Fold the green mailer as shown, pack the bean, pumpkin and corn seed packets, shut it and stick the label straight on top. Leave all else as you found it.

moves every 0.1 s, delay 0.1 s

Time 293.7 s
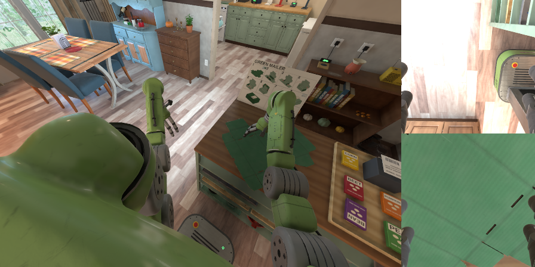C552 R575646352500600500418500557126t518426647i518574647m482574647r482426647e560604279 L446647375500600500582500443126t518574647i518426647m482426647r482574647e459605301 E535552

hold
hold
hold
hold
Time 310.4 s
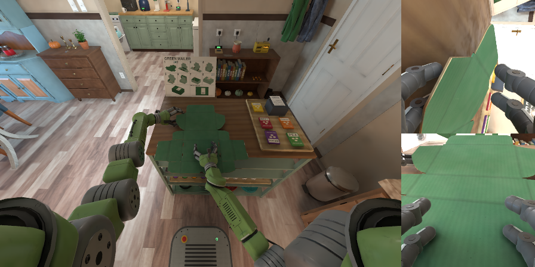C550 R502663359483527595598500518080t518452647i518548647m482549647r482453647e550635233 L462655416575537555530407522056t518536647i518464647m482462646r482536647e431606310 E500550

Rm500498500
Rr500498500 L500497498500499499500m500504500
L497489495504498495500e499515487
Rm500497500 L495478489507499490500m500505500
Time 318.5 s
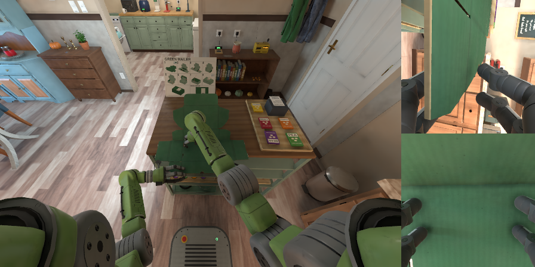C550 R490666367499598521600500502100t518442647i518558646m482560645r482443646e525605285 L473670322596521518520402505018t518517647i518483647m482483646r482517647e446635245 E500550

Rr500498501 Le497487505
Rm500496502 L501500502
Rm500496502
Rr500498501
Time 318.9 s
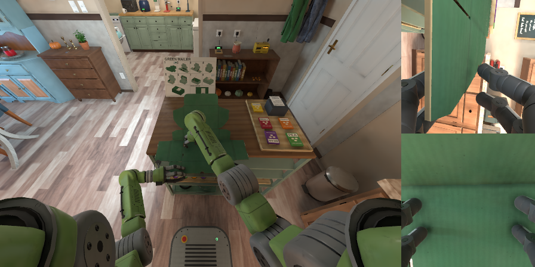C550 R490666367499598520600500502100t518442647i518558646m482559646r482443646e525605285 L473670322596521518520402505018t518517647i518483647m482483646r482517647e446634245 E500550

Rm500496502
hold
Rm500495502 L500499501
R502514496500499500500r500497501 L501492500500502500500
R501514495500497500500 L501482500500505500500
R501515493500495500500 L501476501501508500500
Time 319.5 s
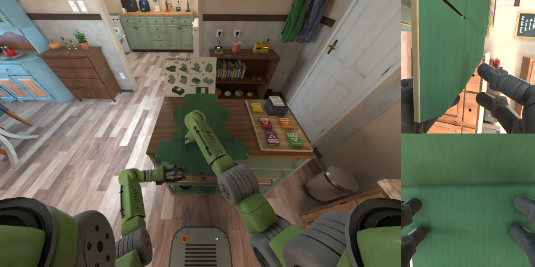C550 R491666367499598520600500502100t518442647i518558646m482559647r482442647e525604285 L473668322596521517520402505019t518517647i518483647m482483646r482517647e446634245 E500550

R501515492500494500500 L500475504501509500500
R501515492500495500500m500495501 L500475508501509500500i500506499
R501515493500497500500 L500475512501507500500i500510498
R502515494500498500500m500494501r500501500 L500477515501505499500i500514497
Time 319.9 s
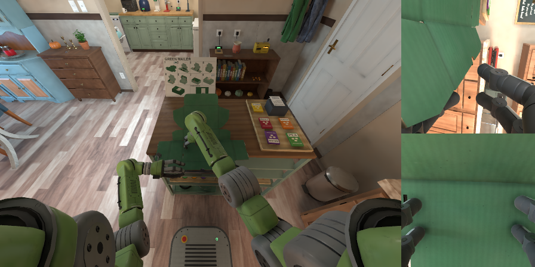C550 R490666366498598521600500508100t518442647i518558646m482559647r482440647e525605284 L473659323597522506521402502028t518517647i518473649m482483646r482517647e444631250 E500550

R502515494500498500500 L500479519501504499500i500516496
R502515494500498500500m500493502r500502501 L500483522i500518495
R501514494499498500500r500503501 L501487525i500519494
R502514494499498500500r500504501 L501492526i500517494
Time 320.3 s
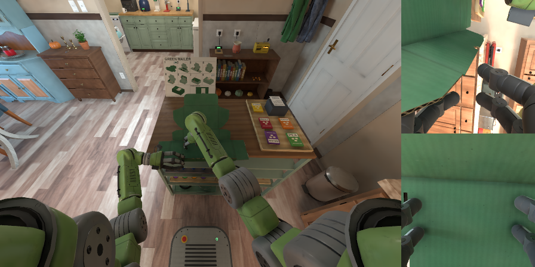C550 R490666365498598521600500510100t518442647i518558646m482559646r482439646e526606283 L473652330598521501521402501022t518517647i518480648m482483646r482517647e441628258 E500550

R502514494499498500500r500505501 L500497526
R502514494500498500500m500492501 L500502524
R502515493500498500500r500506501 L500505522i500503499
Rr500507502 L500506520i500500501
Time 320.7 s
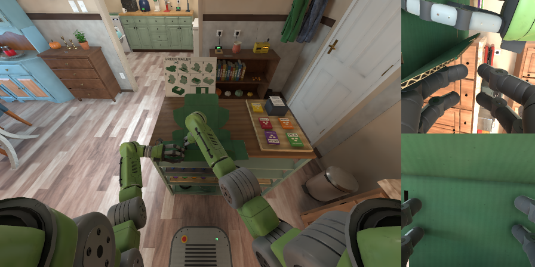C550 R490665365497598521599501511100t518442647i518558646m482560647r482439646e526605283 L472652340598520501520402501009t518517647i518493643m482483646r482517647e438627267 E500550

R502517493499497499500 L501508519i500496502
Rm500491502r500508503 L501507514i500493503
Rr500508502 Li500489503
Rm500490502 Li500485504
